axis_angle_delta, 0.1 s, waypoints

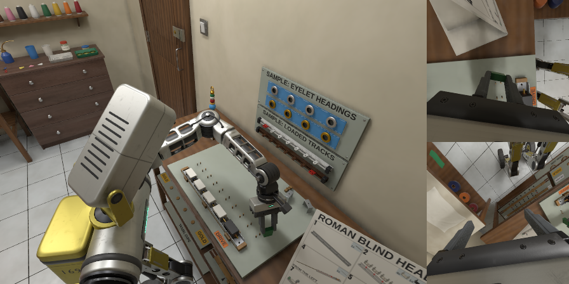R 270 -300 315, 0 0 -100, 0 100 0, 110. L 483 42 120, 5 -33 -94, -99 -14 0, 31. Base. Camera 259 -367 862, 8 77 -64, 99 -11 -1

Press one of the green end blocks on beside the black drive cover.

right position: 0.0 0.0 0.1
left position: -6.3 0.7 0.0; rotation: -0.02 0.00 1.00 11.4; gripper: 2.1
base: 0.0 0.0 0.0
